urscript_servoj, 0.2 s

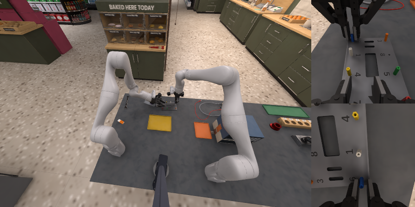R joints 18 59 -23 66 23 59 57, 597 -35 33, 0 0 -100, 99 17 0, 11. L joints -2 58 -3 109 87 -52 -14, 543 85 28, 19 -81 -56, -98 -22 -1, 34. Camera -87 17 820, 61 14 -78, 22 -98 0
servoj([0.3217, 1.0327, -0.3964, 1.1604, 0.4043, 1.0227, 0.9907]) # right
rq_move(222) # right
servoj([-0.0436, 1.0182, -0.0462, 1.9059, 1.5195, -0.9106, -0.2526]) # left
rq_move(154) # left

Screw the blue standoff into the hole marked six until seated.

servoj([0.3474, 1.0491, -0.3951, 1.1204, 0.4013, 1.0454, 0.9808]) # right
servoj([-0.0363, 1.0321, -0.0395, 1.9084, 1.5101, -0.8915, -0.2428]) # left
rq_move(155) # left
